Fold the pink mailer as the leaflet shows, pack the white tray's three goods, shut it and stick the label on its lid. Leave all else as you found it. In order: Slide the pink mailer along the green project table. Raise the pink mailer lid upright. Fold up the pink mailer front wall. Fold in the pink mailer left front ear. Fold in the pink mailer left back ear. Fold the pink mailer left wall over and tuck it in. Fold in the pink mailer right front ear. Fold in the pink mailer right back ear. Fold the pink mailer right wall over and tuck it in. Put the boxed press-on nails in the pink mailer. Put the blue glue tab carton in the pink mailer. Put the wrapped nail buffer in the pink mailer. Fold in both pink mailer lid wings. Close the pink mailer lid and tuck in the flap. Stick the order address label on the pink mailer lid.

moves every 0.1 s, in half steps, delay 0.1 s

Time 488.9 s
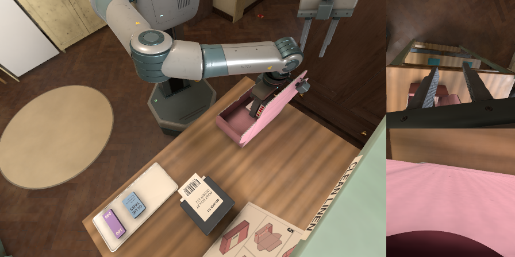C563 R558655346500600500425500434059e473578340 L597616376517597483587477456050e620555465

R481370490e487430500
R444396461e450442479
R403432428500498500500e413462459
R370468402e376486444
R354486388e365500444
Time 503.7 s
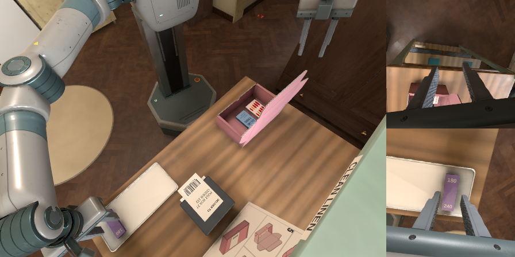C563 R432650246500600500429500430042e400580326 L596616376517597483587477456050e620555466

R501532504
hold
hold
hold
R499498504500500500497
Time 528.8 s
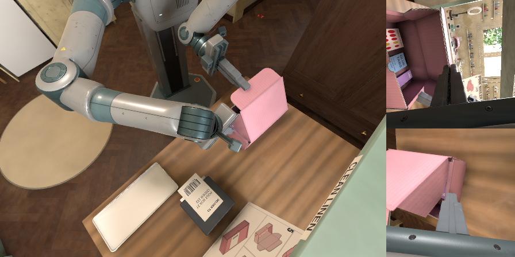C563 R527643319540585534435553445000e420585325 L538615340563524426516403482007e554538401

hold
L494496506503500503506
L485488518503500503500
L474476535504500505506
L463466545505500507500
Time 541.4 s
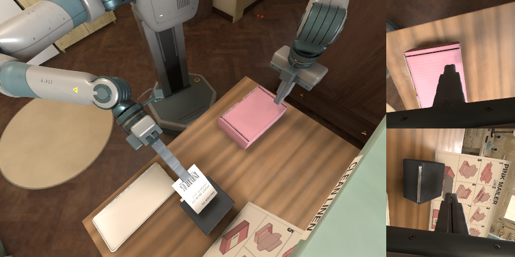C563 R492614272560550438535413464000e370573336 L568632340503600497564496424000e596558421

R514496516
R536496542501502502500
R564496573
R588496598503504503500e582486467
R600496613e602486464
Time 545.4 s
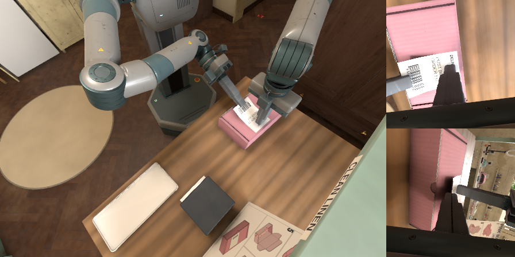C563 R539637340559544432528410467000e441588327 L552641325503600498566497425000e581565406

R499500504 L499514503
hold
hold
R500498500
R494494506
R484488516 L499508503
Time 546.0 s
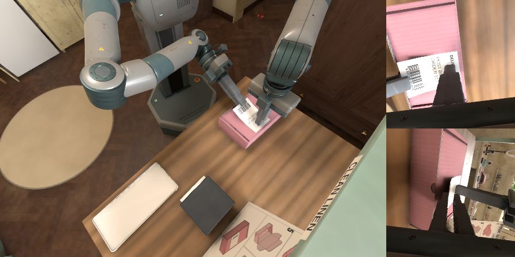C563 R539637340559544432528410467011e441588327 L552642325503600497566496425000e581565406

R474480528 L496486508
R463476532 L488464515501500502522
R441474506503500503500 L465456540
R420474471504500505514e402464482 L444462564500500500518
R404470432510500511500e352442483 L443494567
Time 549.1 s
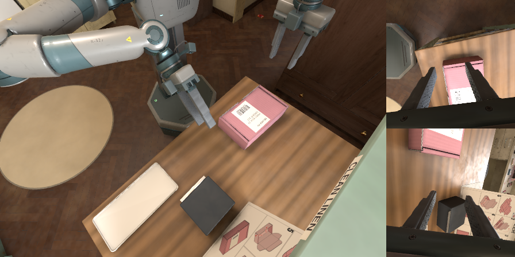C563 R506621313548569446546428448060e392565329 L569613366502600497566496425060e608546443

hold
hold
hold
hold
hold
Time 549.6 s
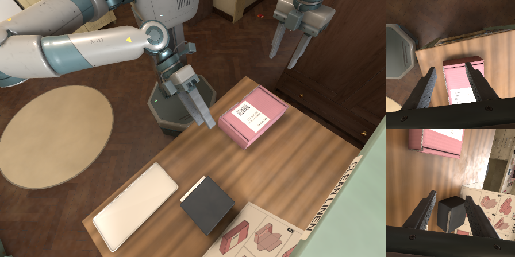C563 R506621313548569446546428448060e392565329 L569613367502600497566496425060e608546443

hold
hold
hold
hold
hold
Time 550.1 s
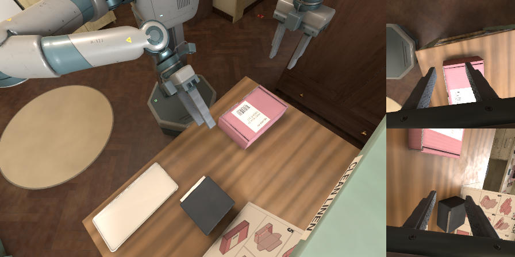C563 R506621313548570446546428448060e392565329 L569613366502600497566496425060e608546443

done
